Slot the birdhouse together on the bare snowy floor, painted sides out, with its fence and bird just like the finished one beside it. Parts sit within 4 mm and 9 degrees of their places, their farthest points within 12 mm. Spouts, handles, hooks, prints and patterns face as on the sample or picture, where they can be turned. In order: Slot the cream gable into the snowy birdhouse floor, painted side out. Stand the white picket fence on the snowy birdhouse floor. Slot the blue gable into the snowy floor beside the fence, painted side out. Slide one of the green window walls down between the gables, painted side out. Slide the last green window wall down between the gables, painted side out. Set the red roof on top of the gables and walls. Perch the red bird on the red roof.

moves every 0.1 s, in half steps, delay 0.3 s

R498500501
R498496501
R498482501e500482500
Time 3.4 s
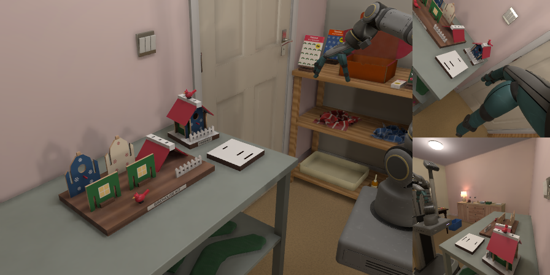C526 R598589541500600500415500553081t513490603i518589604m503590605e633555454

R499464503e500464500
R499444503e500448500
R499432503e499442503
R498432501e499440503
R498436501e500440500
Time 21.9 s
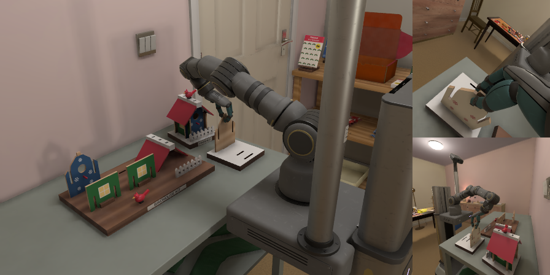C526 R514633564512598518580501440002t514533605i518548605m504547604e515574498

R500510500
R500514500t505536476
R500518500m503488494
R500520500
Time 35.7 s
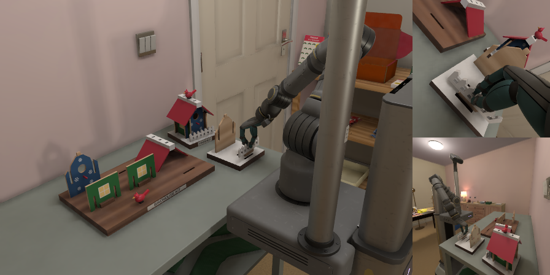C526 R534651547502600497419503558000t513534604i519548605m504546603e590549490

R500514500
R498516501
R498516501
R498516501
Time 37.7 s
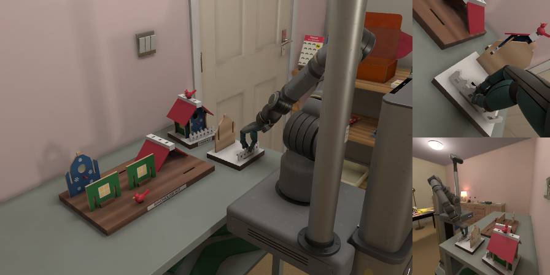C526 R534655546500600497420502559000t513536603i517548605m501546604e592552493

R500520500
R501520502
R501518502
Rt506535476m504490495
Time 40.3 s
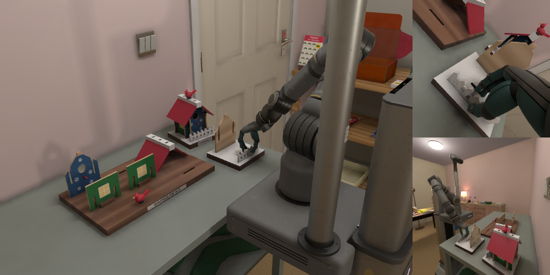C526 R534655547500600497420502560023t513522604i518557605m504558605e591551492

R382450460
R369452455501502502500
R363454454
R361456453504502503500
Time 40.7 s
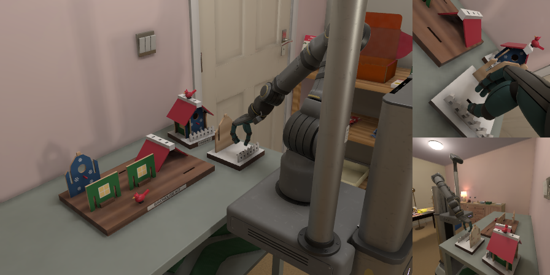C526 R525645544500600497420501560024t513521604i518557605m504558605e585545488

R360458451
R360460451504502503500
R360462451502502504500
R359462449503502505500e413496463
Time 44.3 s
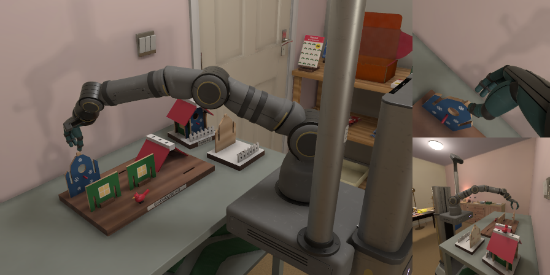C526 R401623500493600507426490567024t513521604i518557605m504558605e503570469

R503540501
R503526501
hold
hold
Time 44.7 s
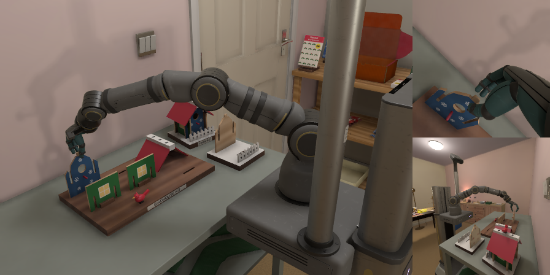C526 R401629500493600507426490567024t513521604i518557605m504558605e502571468

R501500502
hold
hold
Rt500505501i500496501m500496501
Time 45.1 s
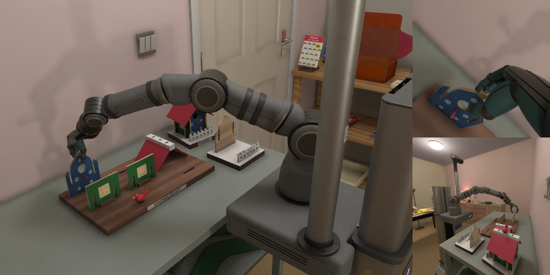C526 R401633500493600507426490567024t513521604i518557605m504558605e502572468

Rt500506501i501496500m499494499
Rt500507501i501494500m500494499
Rt501509499i500493498m500493498
Rt501511498i499493498m500494498
Rt501509498i499493498m500494498
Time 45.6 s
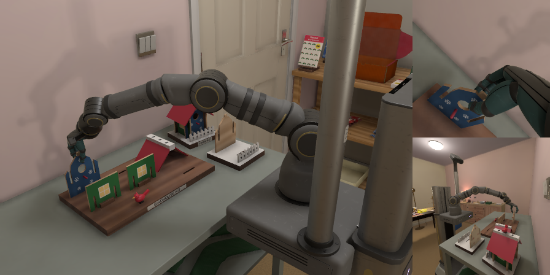C526 R401633500493600507426490567016t513526605i518554606m503553605e502572468

Rt501508498i500495499m500494498
Rt501512496i500495499m501494498
Rt501514495i500494498m501494497
Ri499493498m501493497
Rt500515494i499492497m500492496
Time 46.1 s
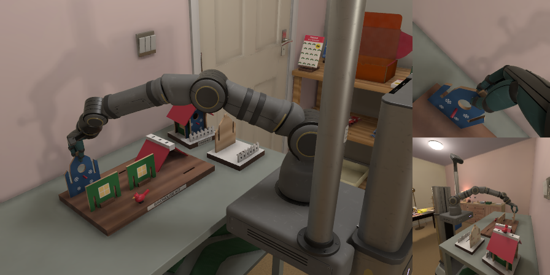C526 R401633500493600507426490567002t514533605i518548604m503547603e502572468

hold
Rt499516494i499492497
hold
R501496502
R501486502
R501474502
R504454504
R512440507
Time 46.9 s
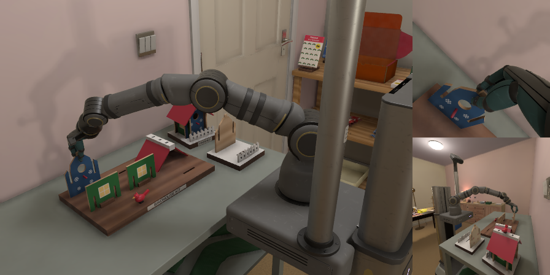C526 R401633500493600507426490567001t513533605i518547605m504547604e502572468

R532428520
R554422533
R579420548
R601422555499498498500
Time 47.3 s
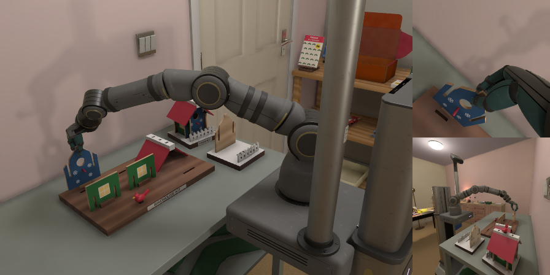C526 R402627500493599507426490567001t513533605i518547605m504547603e503570468

R617426561
R626430561
R634438559499498498500
R637446557498498496500
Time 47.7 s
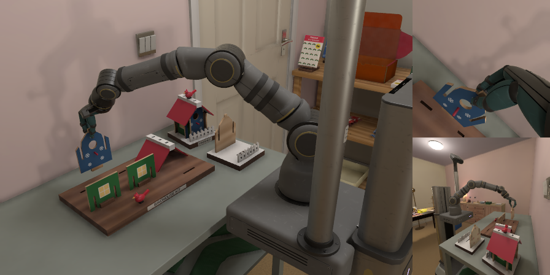C526 R413615507492599507426490566001t513533605i518547605m504546603e511557470

R643454555498496496500
R645462554
R648474552498496496500
R648484552498496496500
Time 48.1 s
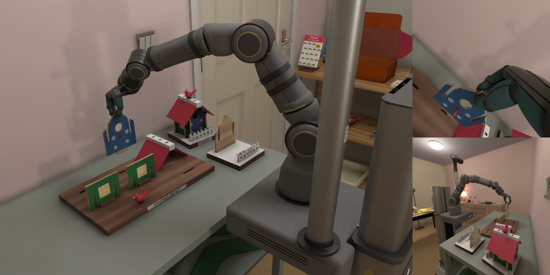C526 R433606515493600506425491566001t513533605i518547605m504546603e527544471

R648496552496496497500
R648504552496496497500
R648514552
R646522553498496496500
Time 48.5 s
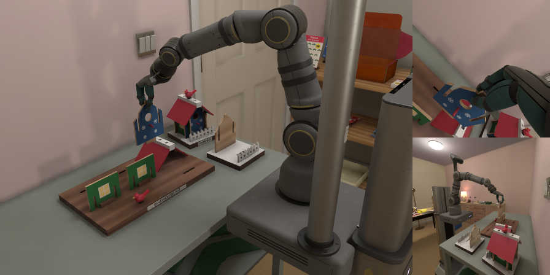C526 R455602523494600505423492564001t513533605i518547605m504546603e544536469

R644530556
R642536557498496496500
R639540561
R637544562498496496500
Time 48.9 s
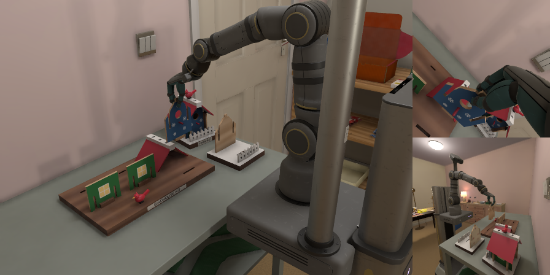C526 R475603529495600504422494563001t513533605i518547605m504546603e555533464

R635550565
R631554567
R624556566499498498500
R614554564501498497500
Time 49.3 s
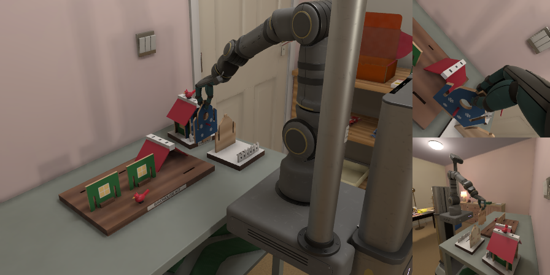C526 R497609537496600503421495562001t513533605i518547605m504546603e560533462

R597552557
R579548548501498497500
R554544533
R532538520
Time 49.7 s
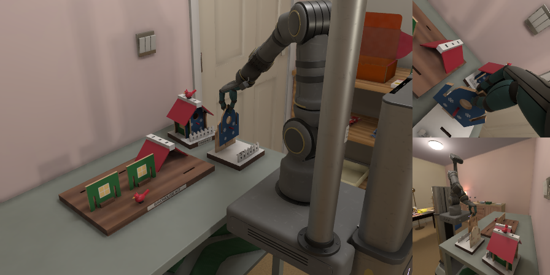C526 R518618548497600502421496561001t513533605i518547605m504546603e559533467

R516528510
hold
hold
hold
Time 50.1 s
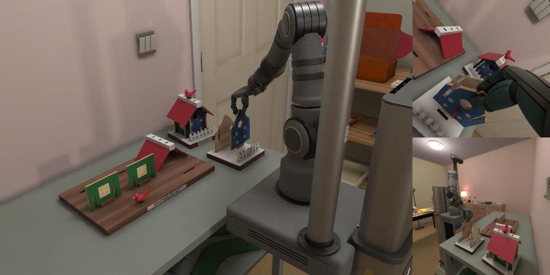C526 R527625553497600502420497560001t513533605i518547605m504546603e556535474

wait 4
R496500500
hold
hold
hold
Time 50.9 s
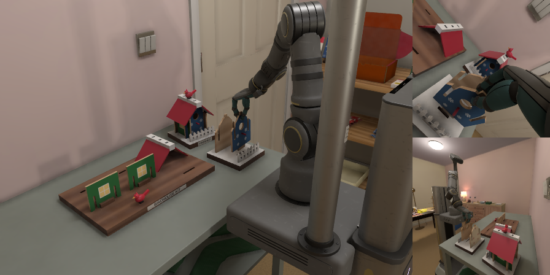C526 R527626553498600502420497560001t513533605i518547605m504546603e556535475

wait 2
R501504502497500504500
R503508501496502504500
R503512501
R503512501496504504500
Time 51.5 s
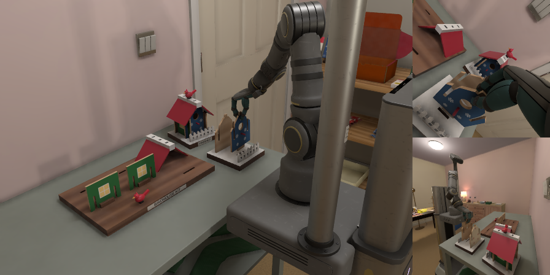C526 R527626553498600502420497560001t513533605i518547605m504546603e556535475

R503512501
R503514501496502502500
R501514502
R500514500
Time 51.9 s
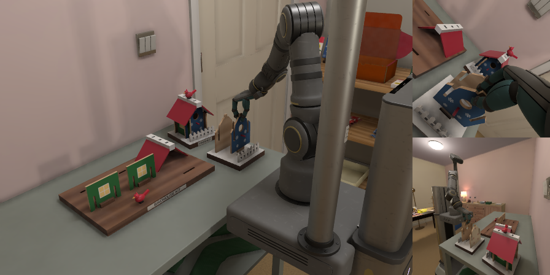C526 R527628553495600500421496561001t513533605i518547605m504546603e555536476

R498514501
R500514500
R500516500
R500516500
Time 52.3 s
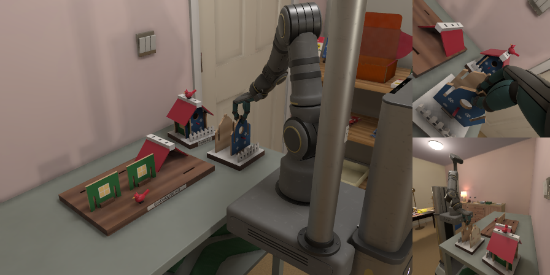C526 R527630553495600499421497562001t513533605i518547605m504546603e555536478

R500518500
R500518500
hold
hold
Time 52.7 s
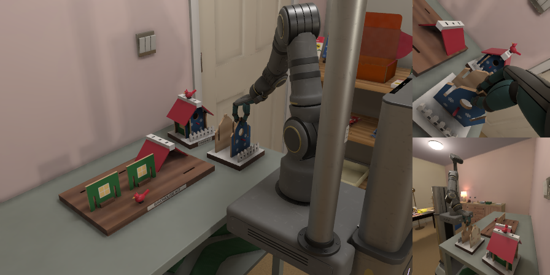C526 R527632553495600499421497562001t513533605i518547605m504546603e554537479

hold
hold
R498502501t500512496i500494498m500495498
R498500501t500504499i500498500m500498500
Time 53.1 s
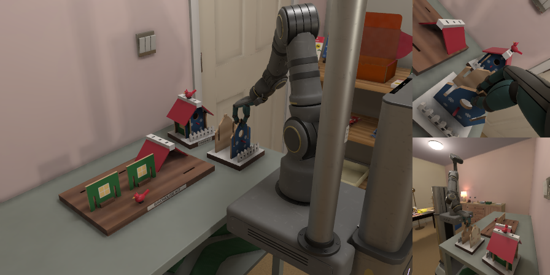C526 R527633553495600499421496562001t513533605i518547605m504546603e554537480

Rt500499500i500501500m500501500
Rt500499500i500501500m500501500
Rt500499500i500502500m500502500
Rt500498500i500503500m500503500
Rt500493499i500506500m500506500
Rt500492499i500506500m500507501
Ri500504500
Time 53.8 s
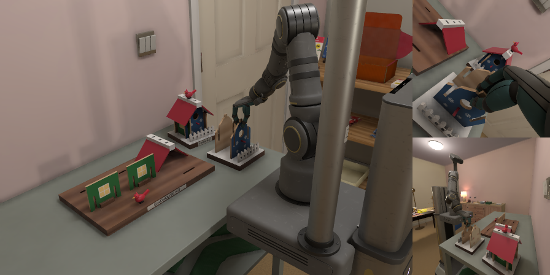C526 R527633553495600499421497562005t513531605i518549605m503548604e554537480

Rm500502501
R501498502t500497500i500503500m500503501
R501488502
R500476500
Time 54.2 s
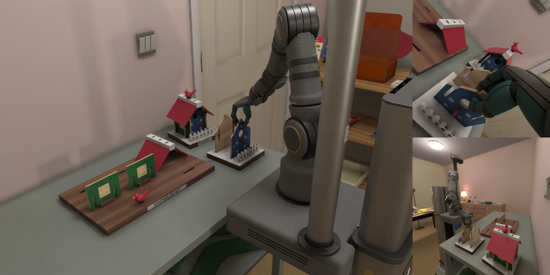C526 R527634553495600499421497562017t513525604i518554605m503554604e554537480

R495458498
R487444495
R463444485
R435450472
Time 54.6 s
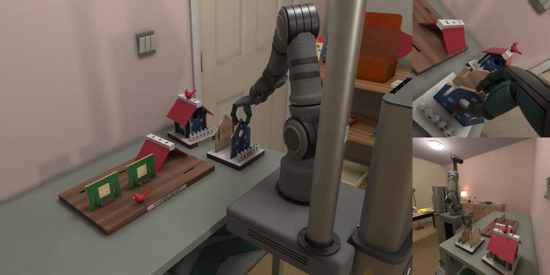C526 R527632553495600499421497562023t513522604i518557605m503557605e554537479

R405464460500502500500
R382478451
R370490444502502499500
R364498440502502499500
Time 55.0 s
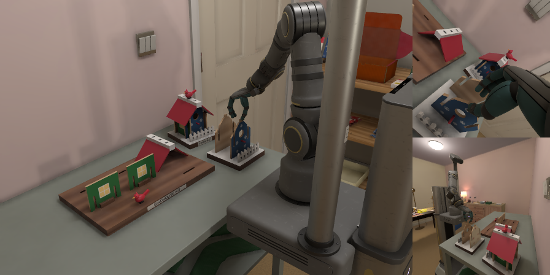C526 R523625551495600499421497562024t513521604i518558605m503558605e556535474

R360504437502504499500
R359510436
R360514433503504501500
R362518428503504501500
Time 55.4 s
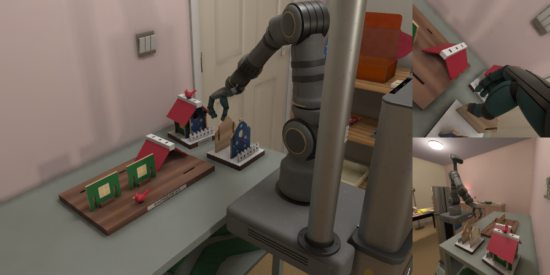C526 R507622544496600499422497562024t513521604i518558605m503558605e555534469

R364518424503504501500
R367518421502504499500
R370516417500504500500
R373516413502504499500
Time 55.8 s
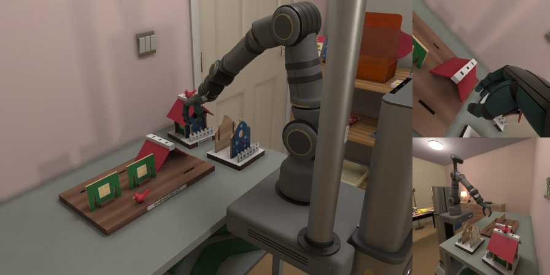C526 R484624534497600500423497564024t513521604i518558605m503558605e550535469

R382516413502504499500
R391516415502504499500
R409516424503504501500
R426518436
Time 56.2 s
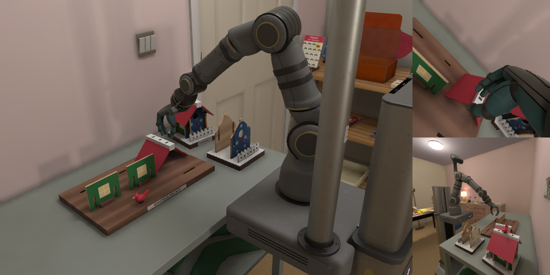C526 R464627522497600501424498565024t513521604i518558605m503558605e538538466

R451524455
R472526474
R488522488
hold
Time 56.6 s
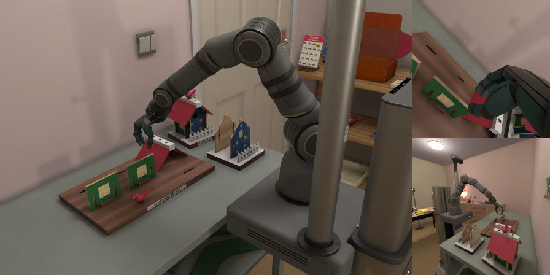C526 R449630510498600502426497567024t513521604i518558605m503558605e527542458

hold
hold
hold
hold
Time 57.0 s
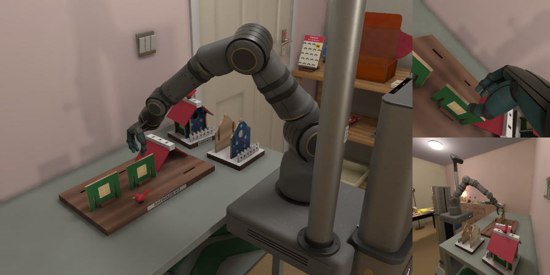C526 R445633507498600502426497567024t513521604i518558605m503558605e523545455

hold
hold
R502498504
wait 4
R501512502
R503524501
R503540501
R501548502
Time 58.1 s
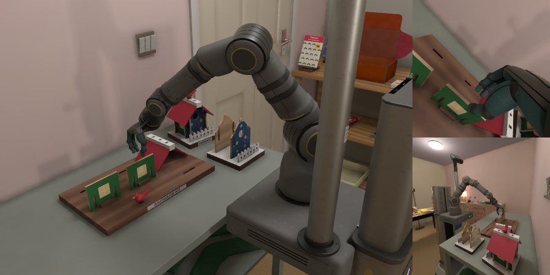C526 R445633507498600502426497567024t513521604i518558605m503558605e523545456

R501546502
R500538500
R501524502
hold
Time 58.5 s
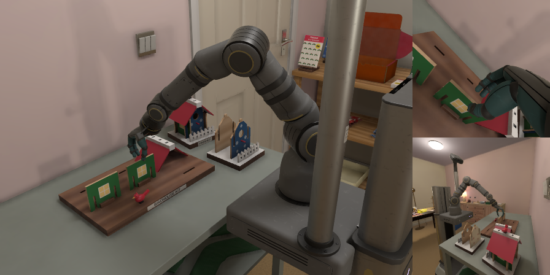C526 R445638507498600502426497567024t513521604i518558605m503558605e521546456

hold
hold
hold
Rt500506500i500496500m500496500
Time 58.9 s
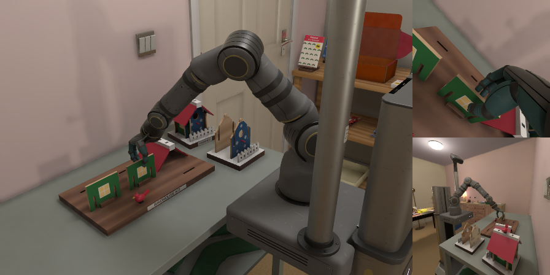C526 R445642507498600502426497567024t513521604i518558605m503558605e519548456

Ri501496500m500494499
Rt500506500i501496500m500494499
Rt501507500i500495500m500494499
Rt501508499i500495499m500494498
Rt501508499i499494499m500494498
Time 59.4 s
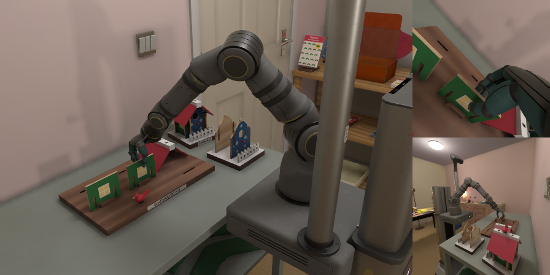C526 R445643507498600502426497567017t513525604i518555605m503554605e519548456

Rt501507499i499494499m500494498
Rt501509498i499494499m501494498
Rt500511497i500494498m501494497
Rt500513496i500492497m501493497
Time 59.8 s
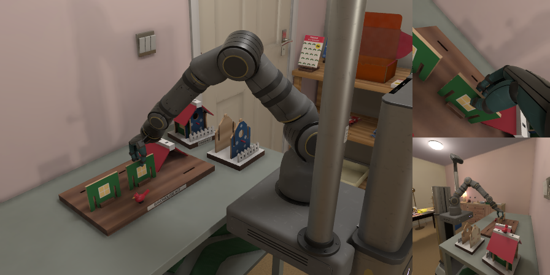C526 R445643507498600502426497567004t514532604i518549604m503548603e519548456

Rt500514495m500492496
Rt500515494i499492497
Rt499516494
hold
R501498502
R501488502
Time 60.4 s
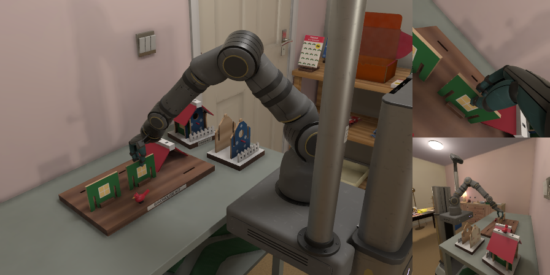C526 R445643507498600502426497567001t513533605i518547605m503547603e519548456

R501476502
R504458503500502500500
R510446506500506500500
R524444517499516498500
R543450528499526498500
R560458540499536498500
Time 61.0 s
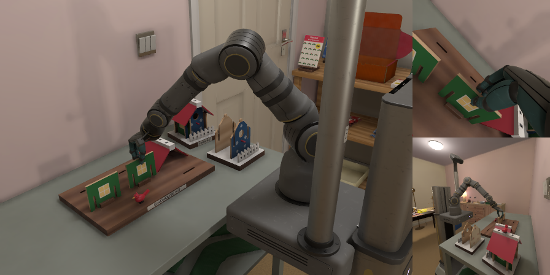C526 R445640507498600502426497567001t513533605i518547605m503547603e520547456

R571464550497544499500
R578466553497548499500
R584468557499550498500
R584468557499552498500
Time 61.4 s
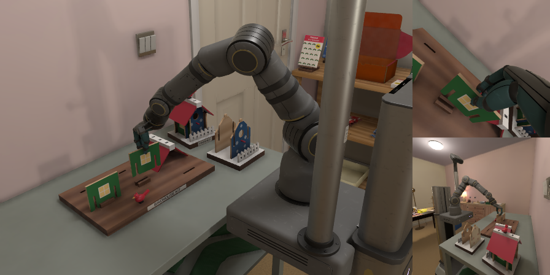C526 R449633509498600502432497573001t513533605i518547605m503546603e524544453

R586468558499552498500
R586468558499552498500
R587468560499552498500
R587468560500552500500
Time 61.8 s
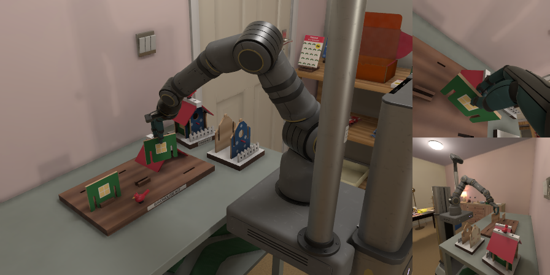C526 R462627518499600501454498589001t513533605i518547605m503546603e528543449

R587468560498552501500
R587468560498552501500
R588468561497552499500e488506499
R588466561497552499500e484508503
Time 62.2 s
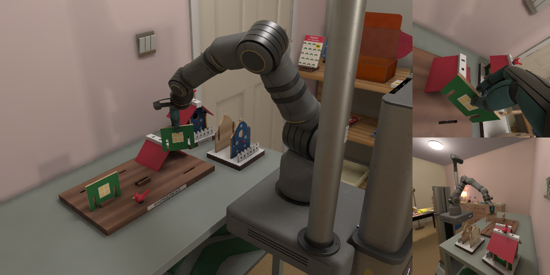C526 R475623526500600501480499598001t513533605i518547605m503546603e529542447

R589466563499552498500e482508509
R591466562499552498500e483508515
R591468562499552498500
R587470560498550501500
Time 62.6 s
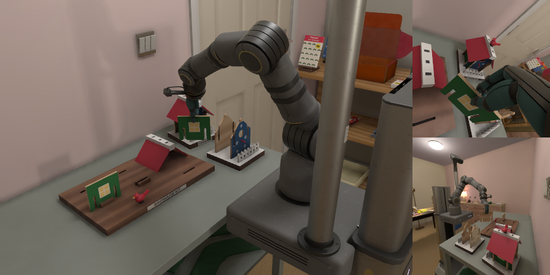C526 R487619534499600500504500600001t513533605i518547605m503546603e529542447

R581476556498546501500
R571484550498540501500
R559494542500534500500
R541508529500524500500
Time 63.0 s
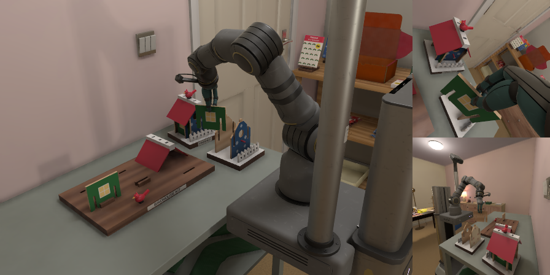C526 R501613543500600499531501595001t513533605i518547605m503546603e526543450

R525520519
R512520510
hold
hold
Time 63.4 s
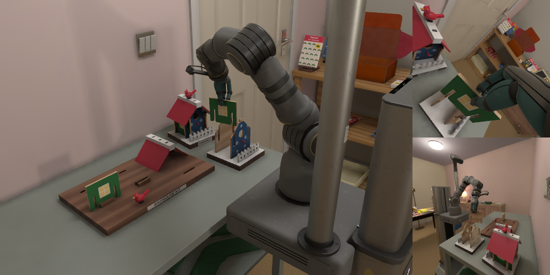C526 R512611551499600499551502586001t513533605i518547605m503546603e524545454

hold
hold
hold
hold
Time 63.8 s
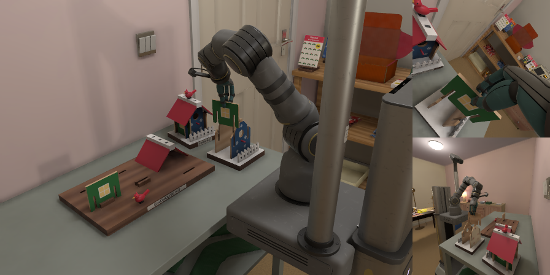C526 R514614552499600499554502584001t513533605i518547605m503546603e522546456

R500502500500506500500
R500506500501510502500
R503514501502516504500
R503528501502520504500
R503554501
R501576502499510503500
